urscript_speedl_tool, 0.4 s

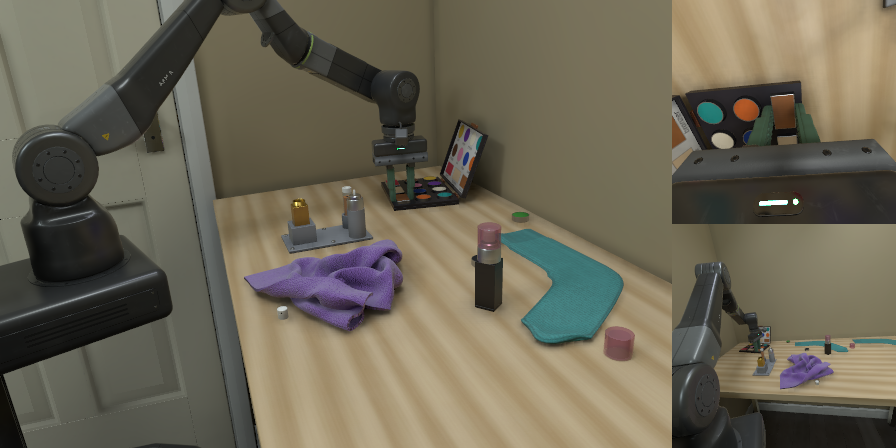R 112 367 1173, 1 100 0, -100 1 -6, 27. Base. Camera 391, -3 34 94, 100 8 0

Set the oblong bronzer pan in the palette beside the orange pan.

speedl(in_tool([0.001, 0.000, 0.000, 0.00, 0.00, 0.00]), a=5)
rq_move(157)
set_base([0.000, 0.000, 0.000])
